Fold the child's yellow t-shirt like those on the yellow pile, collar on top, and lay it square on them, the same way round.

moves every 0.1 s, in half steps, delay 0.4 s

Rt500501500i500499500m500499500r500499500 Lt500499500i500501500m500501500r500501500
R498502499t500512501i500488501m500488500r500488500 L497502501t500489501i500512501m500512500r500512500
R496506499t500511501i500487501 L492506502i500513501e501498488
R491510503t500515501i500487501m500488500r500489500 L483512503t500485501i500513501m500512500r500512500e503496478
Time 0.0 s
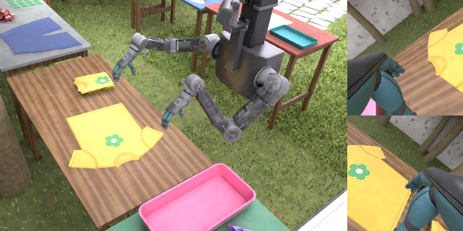C539 R446768662501600501420501440096t515488623i521606624m504606625r487607622e513757743 L516766567501600501580499561096t515512623i521394624m504394625r487393622e593787579

R483518503500502500500t500513500i500488500m500488500r500489500 L475518505500502500500t500487500i500512500m500512500r500512500e503494471
R476526503t500513500i500488500m500488500r500488500 L464526507t500487500i500512500m500512500r500512500e502492465
R471532504500504500500t500512500i500490500m500488500r500488500 L455536508500504500500t500488500i500510500m500512500r500512500e502490458
R468540505t500502500i500501500m500499500r500493500 L446544509t500498500i500499500m500501500r500506500e500484454
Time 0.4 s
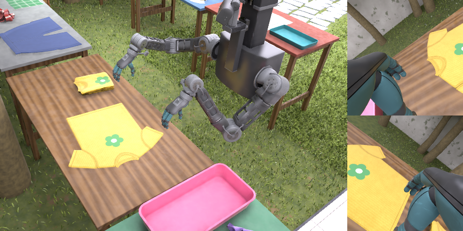C539 R445769662501600501420501440082t515498624i521594625m504596625r487596622e513757743 L514767567501600501580499561081t515502624i521406625m504404625r488404622e593787578

R465546505499504502500t501513499i500494500m500497500r500494500 L442550511500504500500t500487499i500506500m500503500r500505500e496482456
R465552505499504502500t500502500i500496500m500495500r500496500 L442554511500504500500t500497500i500504500m500505500r500504500e495478458
R464552507500504500500t500503500i500496500m500495500 L443556509502504501500t500497500i500504500m500505500e494478462
R467554506500504500500t500502500i500497500m500498500 L446556509501504503500t500498500i500503500m500502500e493474464
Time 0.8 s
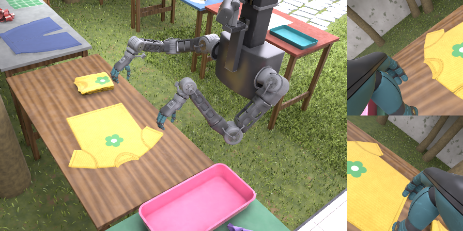C539 R440774663501600501419501441053t515513624i521581626m504582625r488582622e513758742 L507773568501600500581499559053t515487624i521419626m504418625r488418622e593785571

R468554505500504500500t500499500i500499500m500498500 L451558508501504503500t500501500i500501500m500501500e492478473
R473556503500504500500 L455556508502504501500e491488492
R475556505501504503500 L458558508502504501500
R477556506501506503500 L460556509499506502500m500501500
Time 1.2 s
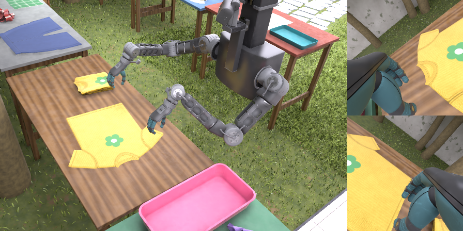C539 R433785664501600500418501443046t515517624i521577626m504578625r488578622e513760741 L495784571501600500582499557045t515482624i521423626m504422625r488422622e591780563

R479556502 L465558508499506502500
R482556502500504500500 L472558505
R484558501500504500500 L475558505500504500500e495500507
R488558504 L479560505e495490494
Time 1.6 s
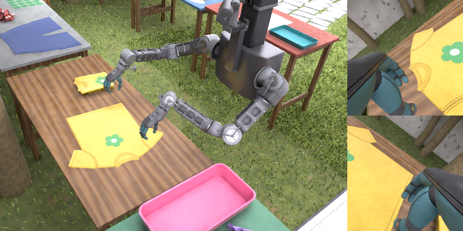C539 R427797665500600500416500446044t515517624i521576626m504577625r488578622e513764738 L485796572501600500584499555044t515483624i521424626m504423625r488423622e589777560

R489558502 L482558505e495490494
R491556503 L486556503e497494498
R493552503 L488552504e495494497
R494544501 L492544502e496494495
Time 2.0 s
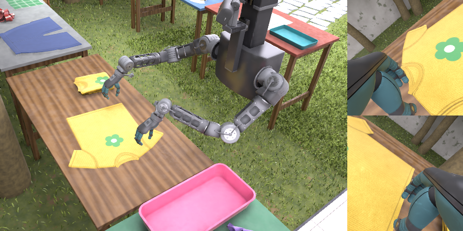C539 R424807666500600501415501448045t515517624i521576626m504576625r488578622e514768735 L480807574501600500585499552044t515483624i521424626m504423625r488423622e588777563

R496534499 L494536498
R498526499 L498526499
R499516502 L499516502
R499508502 L499508502
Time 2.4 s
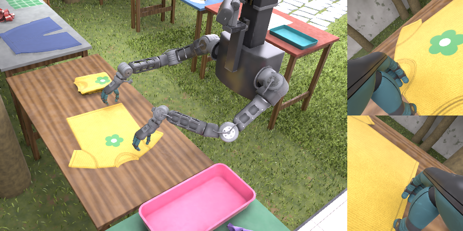C539 R422820666500600501414501448045t515517624i521576626m504576625r488578622e515771732 L477820575501600500586500551044t515483624i521424626m504423625r488423622e586776562

hold
L500500500
R500500500
hold
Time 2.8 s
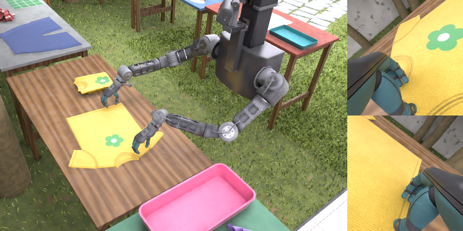C539 R421824666500600501415500448045t515517624i521576626m504576625r488578622e516773731 L476824574501600500586500551044t515483624i521424626m504423625r488423622e586776563

R500502500 L500502500
R501504498
R501508498 L499506502
R501510498 L499510502e498494496
R501512498 L498512503e497492493
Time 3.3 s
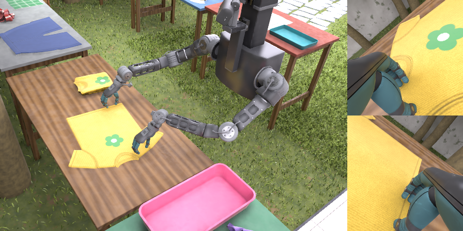C539 R421825666500600501415500448045t515517624i521576626m504576625r488578622e516773731 L476825575500600500586500551044t515483624i521424626m504423625r488423622e586776563

R502510497 L499510502e497490491
R502510497 L499510502e499494494
R500508500 L500508500
R500506500
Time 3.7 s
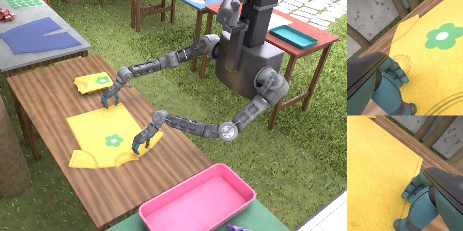C539 R422826666500600501414501448045t515517624i521576626m504576625r488578622e516774730 L476826575500600500586500551044t515483624i521424626m504423625r488423622e586775563

hold
hold
hold
R500502500 L500502500
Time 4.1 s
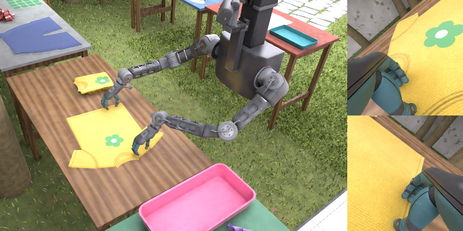C539 R422828666500600500414500448045t515517624i521576626m504576625r488578622e516774730 L476828575500600500586500551044t515483624i521424626m504423625r488423622e585774562

R500504500 L500506500
R500506500 L500508500
R500506500 L500506500
L500504500
Ri500501500m500501500 Li500499500
R502504501
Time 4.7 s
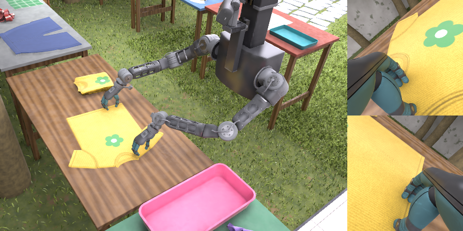C539 R422829665500600500414500448045t515517624i521576626m504576625r488578622e516775729 L476828575500600500586500551044t515483624i521424626m504423625r488423622e585774562

hold
hold
Rt499500500 Li500498500m500499500
Ri500501499m500501500
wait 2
Rt500505500i500497500m500496500r500495500 Lt500495500i500505500m500505500r500505500
hold
Rm500495500r500495500 Li500505500r500505500
Rt500504500i500496501m500495500r500495500 Lt500496500i500505500m500505500r500505500
Rt500504500m500495500r500495500 Lt500496500i500505500m500505500r500505500
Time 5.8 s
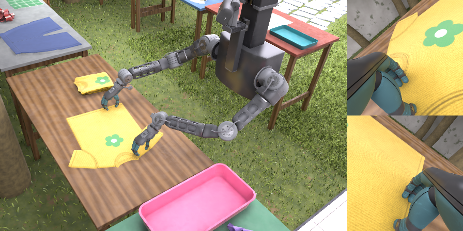C539 R422829665500600500414500448046t515517624i521577625m504577625r488578622e516775729 L476829575500600500586500551045t515483624i521423625m504423625r488423622e585774562

Rt500504500i500496500m500495500r500495500 Lt500496500i500505500m500505500r500505500
Rt500505500i500494500m500495500r500494500 Lt500496500i500506500m500505500r500505500
Rt500505500i500494500m500495500r500495500 Lt500496500i500506500m500505500r500505500
Rt500505500i500495500m500495500r500494500 Lt500495500i500506500m500505500r500505500
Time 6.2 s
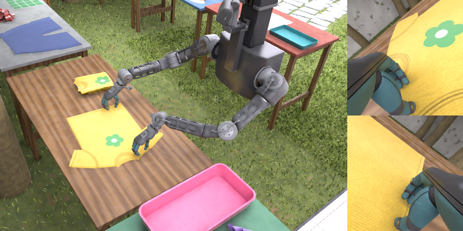C539 R422829665500600500414500448038t515520624i521574625m504572625r488572622e516775729 L476829575500600500586500551035t515479624i521428625m504428625r488429622e585774562

Rt500505500i500494500m500495500r500494500 Lt500495500i500506500m500505500r500505500
Rt500505500i500494500m500495500r500494500 Lt500495500i500506500m500505500r500505500
Rt500506500i500494500m500495500r500494500 Lt500495500i500506500m500505500r500505500
Rt500506500i500493500m500495500r500494500 Lt500495500i500507500m500505500r500505500
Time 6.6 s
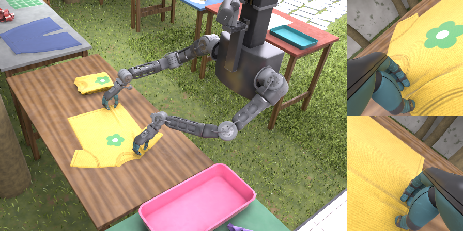C539 R422829665500600500414500448028t515524625i521568626m504566625r488565622e516775729 L476829575500600500586500551025t515475625i521434626m504434625r488435622e585774562

Rt500506500i500493500m500495500r500494500 Lt499495500i500507500m500505500r500505500
Rt500506500i500493500m500495500r500494500 Lt499494500i500507499m500505500r500506500
Rt500506499i500492499m500495500r500494500 Lt499494500i500508499m500505500r500506500
Rt500507500i500492499m500495500r500495499 Lt500493499i500507498m500506499r500506500
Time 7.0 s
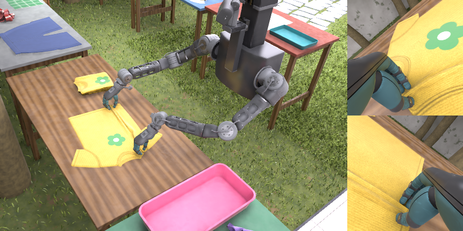C539 R422829665500600500414500448017t515529625i521562626m504560625r488558622e516775729 L476829575500600500586500551014t516470625i521441626m504440625r488441622e585774562

Rt500507499i500492498m500495500 Lt500491499m500506499r500505500
Rt500505499m500495500 L503504499500500500500t500496499m500506500
Rt500509497m500498499r500499500 Li500502500m500506500
Rt502526490i498485494m500494496 Lt501480493i499510496m500505497
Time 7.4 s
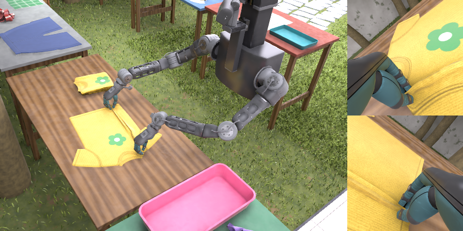C539 R422829665500600500414500448005t515535625i521555626m504554625r487551622e516775729 L476829575500600500586500551004t515466625i521447626m504446626r488448622e585774562

Rt504540480i497477489m501490493 Lt503464485i498519492m501508494
Rt506546474i496473486m501487493 Lt506451473i497526486m501512491
Rt506544474
hold
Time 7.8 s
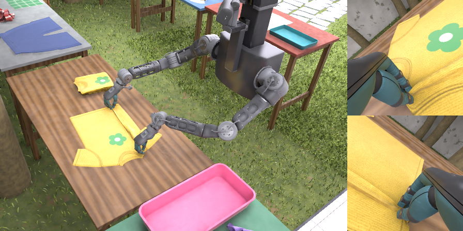C539 R422829665500600500414500448001t515535625i522552626m504550626r487547621e516775729 L475828575500600500586500551002t515466626i521449626m504450627r488453622e585774562

Rt505544474i496472485
Rm499486492
hold
hold
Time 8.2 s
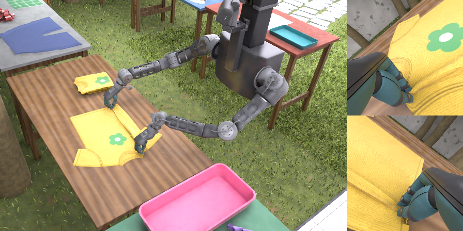C539 R422829665500600500414500448000t516538625i522552626m506551626r487547621e516775729 L476829575500600500586500551000t516464626i521449626m507449626r488453622e585774562

hold
Rt506544474i496471485
hold
hold
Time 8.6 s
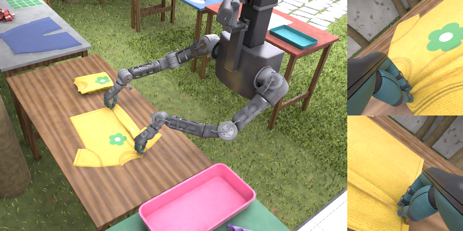C539 R422829665500600500414500448000t516539625i522552626m504550625r487547621e516775729 L476829575500600500586500551000t516464626i521449626m508449626r488453622e585774562

R502500501 L503500499
R503494502 L503492499
R503480502 L506480499
R504466501 L504466501
R504456501 L504458501
R506454502 L504454501
R506454502 L507454500
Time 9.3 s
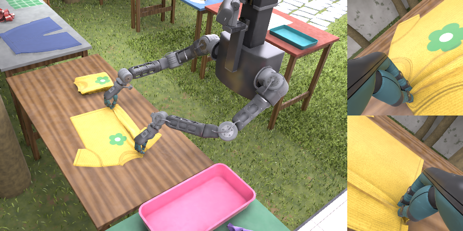C539 R422828665500600501415500448000t515539625i522552626m503550625r487547621e516775730 L476828575500600500586500551000t516464626i521449626m508449626r488453622e585774562

R504454501 L506454502
R504452501 L504452501
R504452501 L504452501
R504456501 L504456501
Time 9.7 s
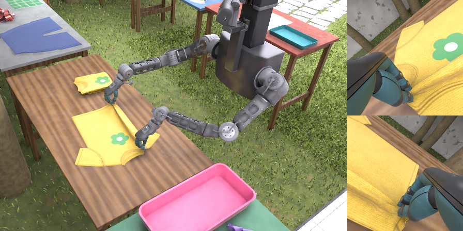C539 R423819666500600501414500448000t515539625i522552626m503550625r487547621e516772732 L477819575500600500586500551000t516464626i521449626m508449626r488453622e586774560

R504460501 L504464501e495486489
R504470501 L503472499
R502482501 L502480501
L502492501
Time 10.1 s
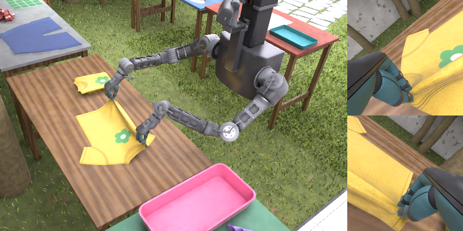C539 R424810666500600501414500448000t515539625i522552626m503550625r487547621e515769735 L478809576500600500586500551000t516464626i521449626m508449626r488453622e586772558

R500498500
hold
hold
R500500500
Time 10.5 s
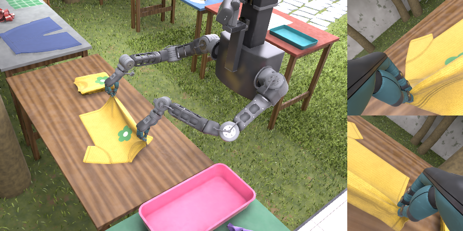C539 R425804666500600500414500448000t515539625i522552626m503550625r487547621e514767736 L479804576500600500586500551000t516464626i521449626m508449626r488453622e585770556

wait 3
R502496501 L502496501
R503492499 L504492501
R506486499 L507486500
R508480498 L511480498
R513472499500498500500 L516472499500498500500
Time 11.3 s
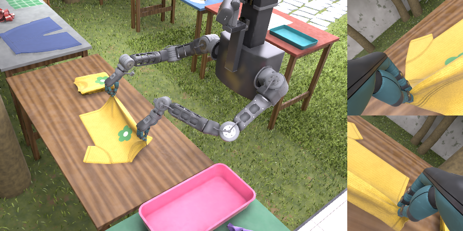C539 R425804666500600500414500448000t515539625i522552626m503550625r487547621e514767736 L479804576500600500586500551000t516464626i521449626m508449626r488453622e585770556

R517466500 L520466502
R523460499500496500500 L525460503
R526454498 L530454502
R529446496500496500500 L536446501501498498500
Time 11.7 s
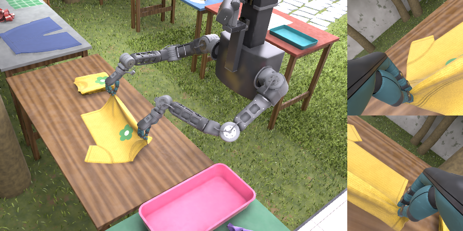C539 R426801666500600501414500448000t515539625i522552626m503550625r487547621e514766737 L480801576500600500586500551000t516464626i521449626m508449626r488453622e586770555

R532440495498496499500 L540440501
R536440498501496498500 L542440502500498500500e507482473
R537440499501496498500 L544440503498498499500e505466457
R540442498500496500500 L545442502498496499500e504452449
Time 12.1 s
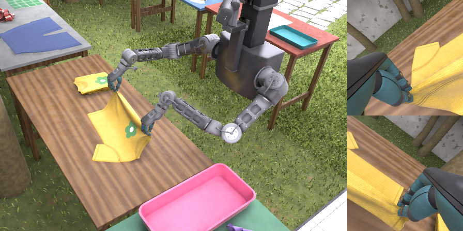C539 R430793666500600501416500446000t515539625i522552626m503550625r487547621e514763739 L485793576500600500585500552000t516464626i521449626m508449626r488453622e587770553

R540442498498496499500 L547444503e506446448
R540444498500494500500 L548446504501498498500e509450455
R542446500 L549446502501498498500e507466468
R543448498501496498500 L549446502501498498500e506482480
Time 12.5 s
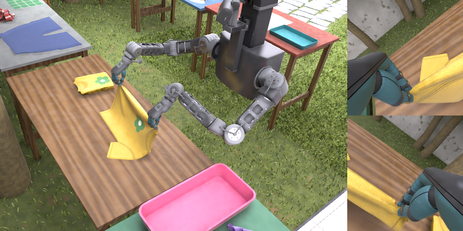C539 R437781665500600501417500444000t515539625i522552626m503550625r487547621e514760743 L494781576500600500584500554000t516464626i521449626m508449626r488453622e589766547

R543448501501496498500 L551448504e506484485
R543448501500494500500 L550448505500498500500e509470477
R546452500500494500500 L551452504498496499500e509448465
R547452498499494497500 L554452503e513436460
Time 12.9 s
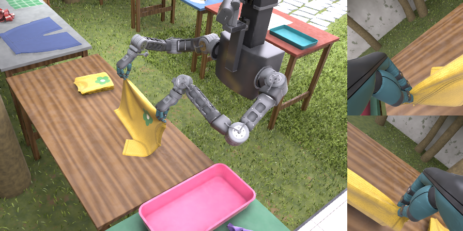C539 R445770664499600500419500441000t516539625i522552626m503550625r487547621e515757745 L503769577500600500583500555000t516464626i521449626m508449626r488453622e590757538

R549452500499494497500 L555454504501498498500e517434461
R550452501500494500500 L557454505501498498500e521434463
R552456502500494500500 L557454505e521430466
R552456502500494500500 L560456505501498498500e522428471
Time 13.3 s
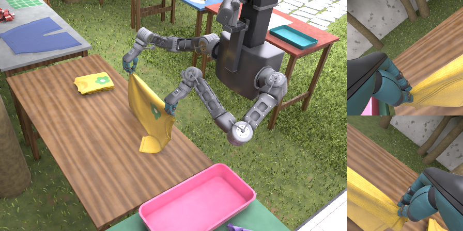C539 R454759664499600500421500439000t516539625i522552626m503550625r487547621e515756746 L514759578499600500583501556000t516464626i521449626m508449626r488453622e592751533

R554456503501494498500 L561458506501496498500e525430474
R555458501501494498500 L561458506e533424474
R555460501500494500500 L561460506e532426478
R552466502500494500500 L559464506498498499500e534432482
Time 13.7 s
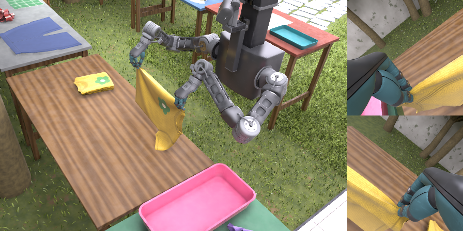C539 R465749664500600500424500435000t516539625i522552626m503550625r487547621e514754746 L525749579500600500582500557000t516464626i521449626m508449626r488453622e596737525

R548470504e496480509 L553468507e530442489
R541474504501496498500e501470516 L544474506501498498500e532450493
R535476502501496498500e500472510 L538476504e532454493
R529484500e498488506 L532484503501498498500e528464495
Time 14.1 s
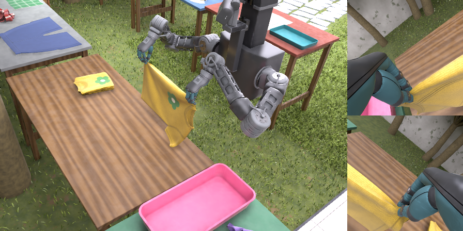C539 R476741665500600500426500432000t516539625i522552626m503550625r487547621e513752746 L538741580500600500581500559000t516464626i521449626m508449626r488453622e602722520

R522486500500498500500 L525486503e519472496
R513490502500498500500 L516490501e516476499
R509494501 L509494501e513480499
L504498501e507488500
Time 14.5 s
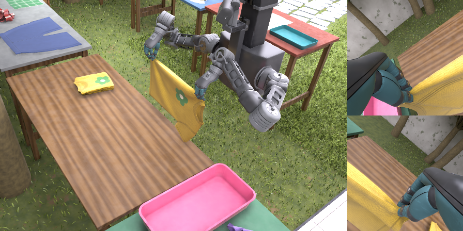C539 R485735665500600500428500430000t516539625i522552626m503550625r487547621e512747748 L548735581500600500580500560000t516464626i521449626m508449626r488453622e609711517

hold
hold
R500500500
hold
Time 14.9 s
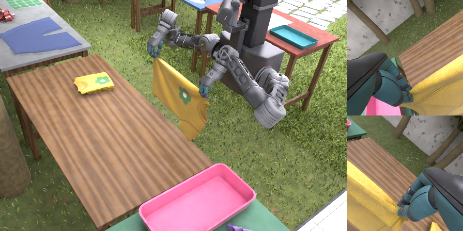C539 R488733665500600500429500429000t516539625i522552626m503550625r487547621e512746748 L552733581500600500580500560000t516464626i521449626m508449626r488453622e612706517

hold
hold
hold
hold
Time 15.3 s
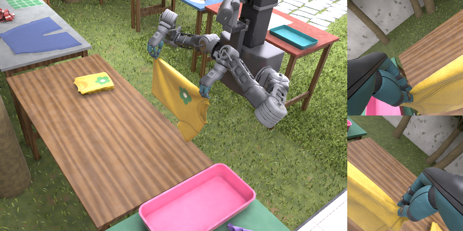C539 R488733665500600500429500429000t516539625i522552626m503550625r487547621e512746748 L552733581500600500580500560000t516464626i521449626m508449626r488453622e613705517

hold
hold
hold
R500502500 L500502500e506492499
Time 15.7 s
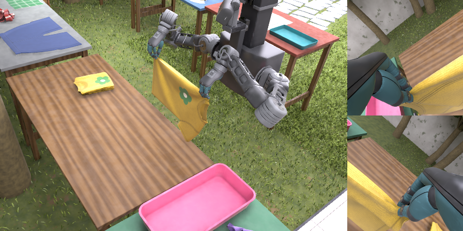C539 R489733665500600500429500429000t516539625i522552626m503550625r487547621e512746748 L552733581500600500580500560000t516464626i521449626m508449626r488453622e613705517

R498504499500498500500 L499504497e510488500
R498510499 L498510496e513488499
R497516498 L493514495e514488497
R495520497500498500500 L490520493500502500500e516488499
R492522494 L488522489e518486498
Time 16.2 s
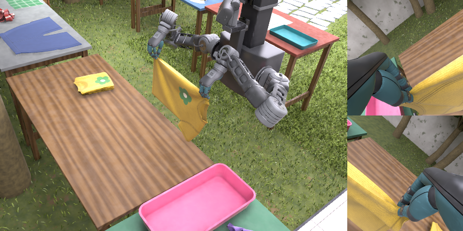C539 R489733665500600500429500429000t516539625i522552626m503550625r487547621e512746748 L552733581500600500580500560000t516464626i521449626m508449626r488453622e613705517

R488526492 L483526486500502500500e513500495
R487528491 L476526481500504500500e509512494
R481528489 L464528475500506500500
R476530486500502500500 L454530471500508500500
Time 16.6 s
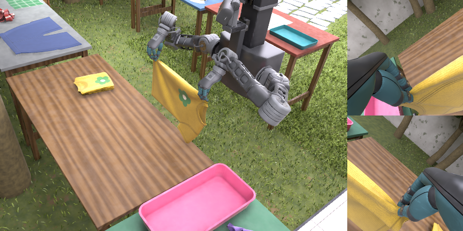C539 R488736665500600500430500428000t516539625i522552626m503550625r487547621e513749748 L550736580500600500580500560000t516464626i521449626m508449626r488453622e616702517

R473534484500504500500 L449534468502506501500
R471538482500506500500 L449540468502506501500
R471544482499506502500 L451544469500506500500
R468548483499508502500 L450548473499506502500
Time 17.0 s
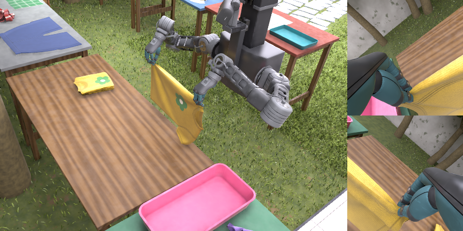C539 R484742663500600500430501428000t516539625i522552626m503550625r487547621e514752748 L544742576501600500582500557000t516464626i521449626m508449626r488453622e617704516

R465550483500508500500 L450550473499504502500
R465550483500508500500 L452552474499504502500
R465550483499508502500 L454552475500504500500
R465552483499508502500 L455552477502504501500
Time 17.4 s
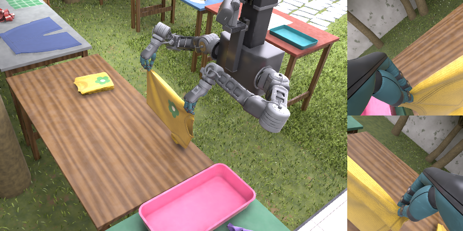C539 R478751659500600500428500431000t516539625i522552626m503550625r487547621e515753748 L534750570501600500585499553000t516464626i521449626m508449626r488453622e617710515

R465552483500508500500 L455550477502504501500
R464552482500510500500 L455552477
R462550481499508502500 L455550477499502502500
R461548478499508502500 L457548475499502502500
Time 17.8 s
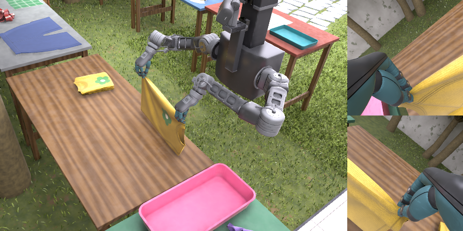C539 R471761656500600500424500436000t516539625i522552626m503550625r487547621e516754748 L524761565501600500586499551000t516464626i521449626m508449626r488453622e614716515

R460548477500506500500 L457550475
R458548476500506500500 L457548475
R458548476500506500500 L457548475
R458548476499508502500 L458548473
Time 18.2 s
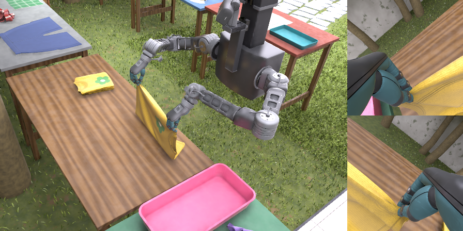C539 R464772652500600500420500440000t516539625i522552626m503550625r487547621e515753747 L515772560500600500587500549000t516464626i521449626m508449626r488453622e611722516

R457548475499508502500 L458548476e478516511
R455548474500506500500 L458546476e477516513
R455548474500506500500 L458546476e475518515
R455548477499506502500 L459548474e474522516
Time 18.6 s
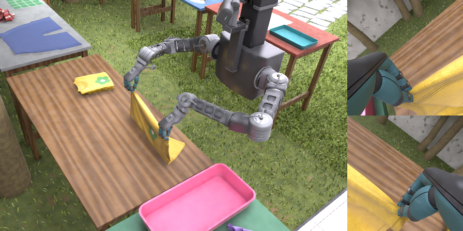C539 R455782647501600501417501444000t515539625i522552626m503550625r487547621e511755742 L506782555500600500587500549000t516464626i521449626m508449626r488453622e606727518

R458548476499508502500 L458548476e473522518
R458548476 L458548476e472522520
R457548475500504500500 L458548476
R457548478 L458550476
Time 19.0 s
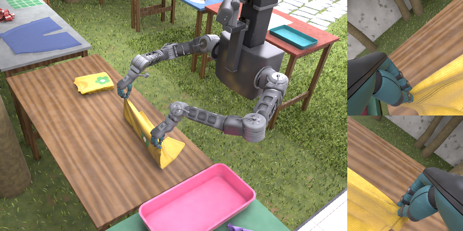C539 R446792642501600500415501448000t515539625i522552626m503550625r487547621e509762734 L497792550500600500587500549000t516464626i521449626m508449626r488453622e601731521

R457548478 L458548476
R457548478 L460548477
R460548477 L460546477
R463546479 L463546477
